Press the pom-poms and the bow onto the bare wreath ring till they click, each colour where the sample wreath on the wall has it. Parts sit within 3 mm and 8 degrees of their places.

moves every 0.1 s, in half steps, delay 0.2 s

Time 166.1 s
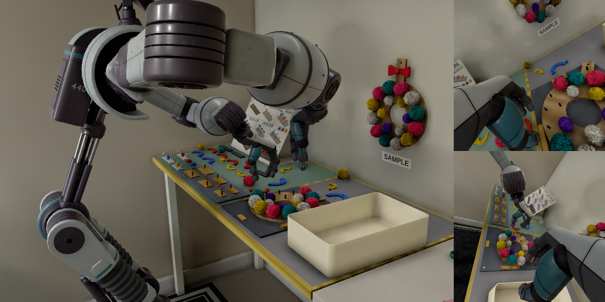C517 R546591525500600500505500600049t521523653i533593654m509593654e486509409 L524631610500600500417500444046t521475653i534408655m509409654e453591696

L466500601500522500500t500501500e380442580
L467502595498520502500e383444567
L472502580498516502500e401452548
L481504557500512500500e430464530
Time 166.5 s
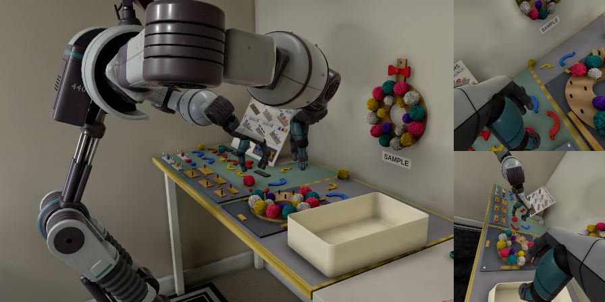C517 R546591525500600500505500600049t521523653i533593654m509593654e486509409 L517631632500600500409500459050t521477653i534406655m509407655e429579716

L491504533
L497504514500502500500
hold
L500500500
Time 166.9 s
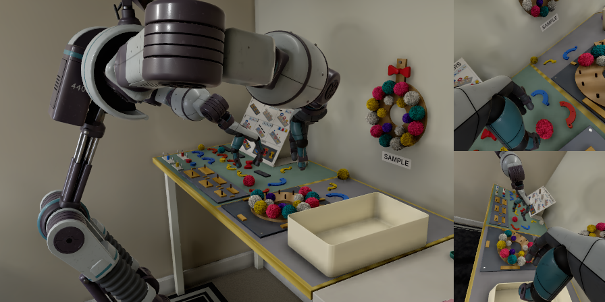C517 R546591525500600500505500600049t521523653i533593654m509593654e486509409 L513632643500600500406500466051t521477653i534406655m509406655e413572723

hold
L500508498
L502524490
L503542486t500497500i500503500m500503500
L501560488t500495500i500505500m500505500
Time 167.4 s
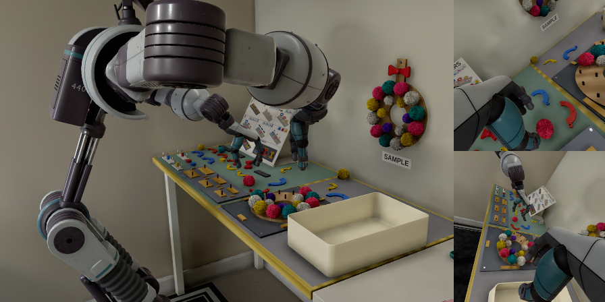C517 R546591525500600500505500600049t521523653i533593654m509593654e486509409 L513633643500600500406500466051t521477653i534406655m509406655e412572723

L499562494t500495500i500505500m500505500e498526489
L498548500t500495500i500505500m500505500e497516493
L500528500t500496500i500505500m500505500
L500514500t500496500i500505500m500505500
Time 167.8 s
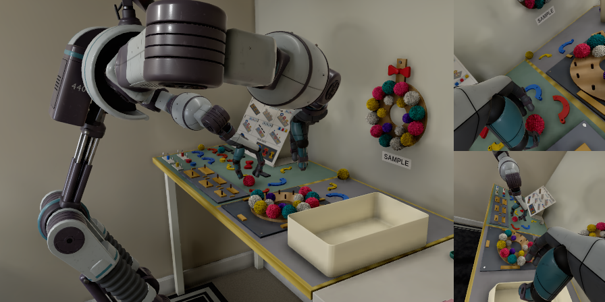C517 R546591525500600500505500600049t521523653i533593654m509593654e486509409 L514644641499600500406499466042t521473653i534411655m509411654e413578721

Lt500501500i500505500m500501500
Lt501493499i499503499m500503499
Lt501484496i499506498m500506497
Lt502476493i499509497m499510496
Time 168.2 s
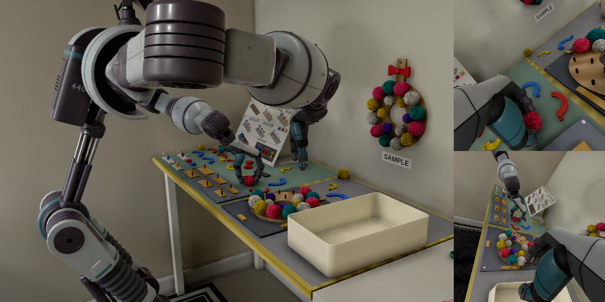C517 R546591525500600500505500600049t521523653i533593654m509593654e486509409 L514647641500600500406500466035t521471653i534416655m509415655e413579720

Lt502480495m499509497
L500492500t502487497i499506498m500506498
L500472498
L505450489500504500500i499506499
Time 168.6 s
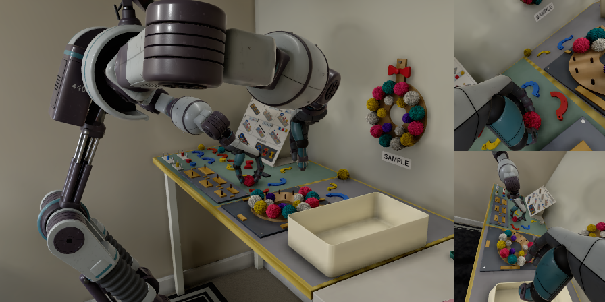C517 R546591525500600500505500600049t521523653i533593654m509593654e486509409 L514648641500600500406500466029t521467652i534417654m509417653e412579720

L510434474500510500500t502487497i499507499m499507498e528476504
L519434449500518500500e549480499
L531452423500524500500e573496483
L537474404500528502500t501486497m500506499e588510470
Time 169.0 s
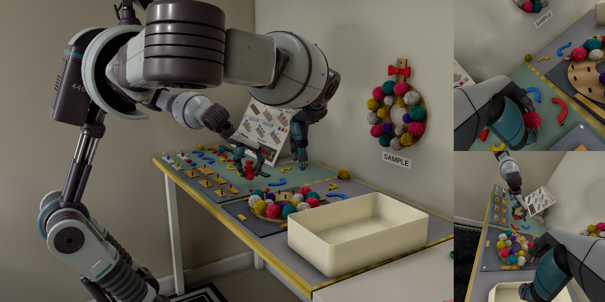C517 R546591525500600500505500600049t521523653i533593654m509593654e486509409 L514638638500600500405500469028t521466652i533418654m509418653e415576721

L541488396500528500500i500507499e593516461
L539504398500528500500t502485496i500508498m500507498e587522458
L533518407500526500500t502487497e573524457
L526526426498520500500t502485496i499508498m499508497e551522462
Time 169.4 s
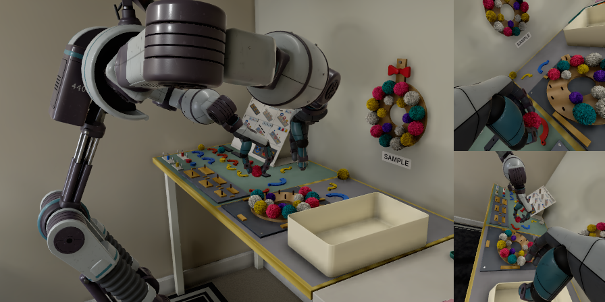C517 R546591525500600500505500600049t521523653i533593654m509593654e486509409 L522631619500600500401500488027t521466652i533418654m509418654e433577715

L516530456498514500500t502482496i498509498m499509497e524518476
L506530483t503480494i498510497e504514491
L501516496t502482495i499509497
Lt502487497i499507498m500506498
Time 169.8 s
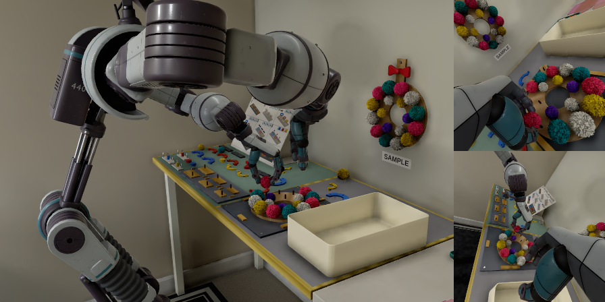C517 R546591525500600500505500600049t521523653i533593654m509593654e486509409 L527636603499600501400499504026t521465652i534419654m509419654e445581707

hold
hold
L500500500t502480495i499510498m500509497
L500502500t502478494i499511497
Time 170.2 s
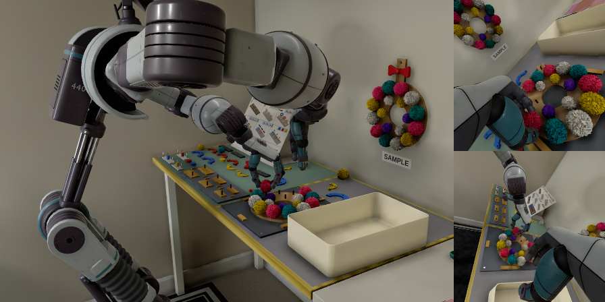C517 R546591525500600500505500600049t521523653i533593654m509593654e486509409 L527638603499600500400499505029t521467653i534418654m509418654e445582707

L498504500
L498508500m499510496
L500510500
L500512500500502500500
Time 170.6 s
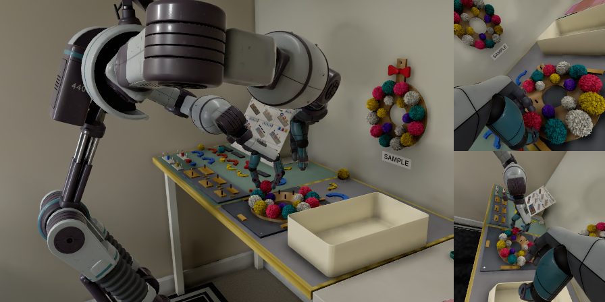C517 R546591525500600500505500600049t521523653i533593654m509593654e486509409 L527639603499600500400499504030t521468653i535417655m509417655e445583707

L500510500
L498510500
L498510500
L498512500
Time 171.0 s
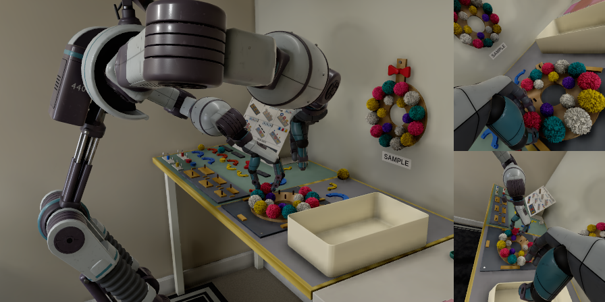C517 R546591525500600500505500600049t521523653i533593654m509593654e486509409 L527641603500600500400500505031t521468653i535417655m508417654e444584707

L500510500
L500510500
L500512500t503476493i498513497m500511496
L500516500t503472491i497514496m500513495
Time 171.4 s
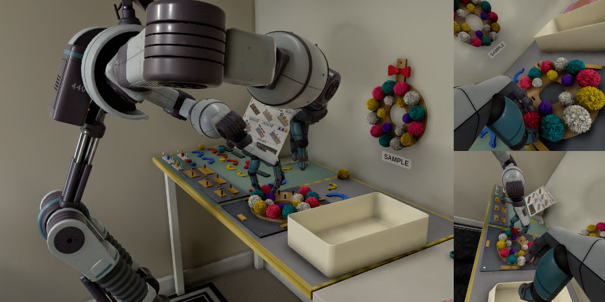C517 R546591525500600500505500600049t521523653i533593654m509593654e486509409 L527643603500600500400500505031t521468653i535417655m508417654e443585706

L498518500t504469490i497516495m500514494
L498522500t504468490i497517495m500515495
L498526500i498516495
L498530500m500515495
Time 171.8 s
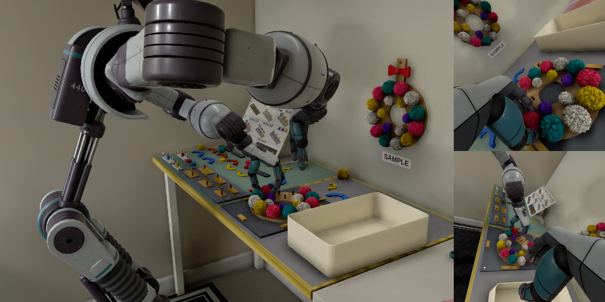C517 R545591525500600500505500600049t521523653i533593654m509593654e486509409 L527643603500600500400500505030t521468653i534417654m508417654e443585706

L502502500500500500500
R504502501
L502504500
L500502500500500500500
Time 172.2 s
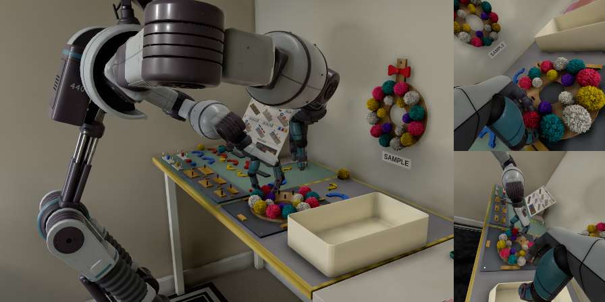C517 R545591525500600500505500600049t521523653i533593654m509593654e486509409 L527643603500600500400500505030t521468653i535417654m509417654e443586706

hold
hold
L500504500t503474493i498513497m500512496
L498504500t501490498i499505499m500505499
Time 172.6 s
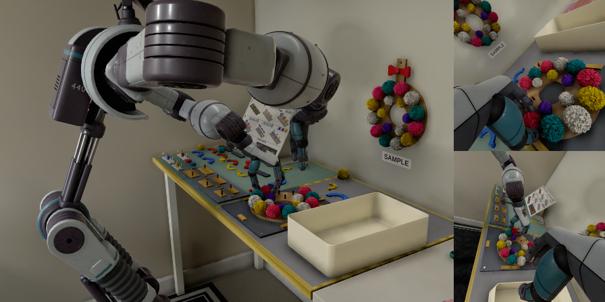C517 R546591525500600500505500600049t521523653i533593654m509593654e486509409 L527643603500600500400500505030t521468653i535417654m509417654e443586706

Lt500501500i500499500m499500500
Lm500499500
hold
Lt500501500i500499500m501499500
Lt500502500i500498500m500498500
Lt500505500i499495500m500495500
Li499494500m500494500
Lt501502500i499497500
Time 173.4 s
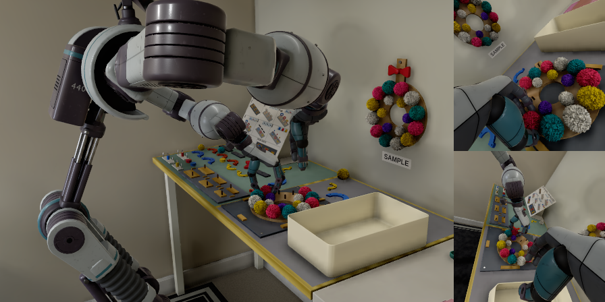C517 R546591525500600500505500600049t521523653i533593654m509593654e486509409 L527643603500600500400500505037t521471653i535414655m509414654e443586706

L500498500i499500500m500499500
L500488500
L500474500i500501500m500501500
L502468500
